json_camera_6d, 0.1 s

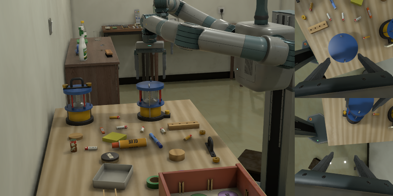R 79 -242 2203, 3 96 29, -100 0 9, 85. L 17 -105 2011, 3 95 30, -100 1 8, 114. Base. Camera 688, -3 -96 -30
{"right": {"position": [0.079, -0.242, 2.203], "rotation": [-0.087, 0.293, -0.952, -0.996, 0.002, 0.092], "gripper": 0.085}, "left": {"position": [0.017, -0.105, 2.011], "rotation": [-0.075, 0.299, -0.951, -0.997, 0.007, 0.080], "gripper": 0.114}, "base": [0.000, 0.000, 0.000]}

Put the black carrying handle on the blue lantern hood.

{"right": {"position": [0.080, -0.242, 2.203], "rotation": [-0.087, 0.294, -0.952, -0.996, 0.001, 0.092], "gripper": 0.085}, "left": {"position": [0.036, -0.122, 1.964], "rotation": [-0.066, 0.298, -0.952, -0.997, 0.011, 0.072], "gripper": 0.110}, "base": [0.000, 0.000, 0.000]}
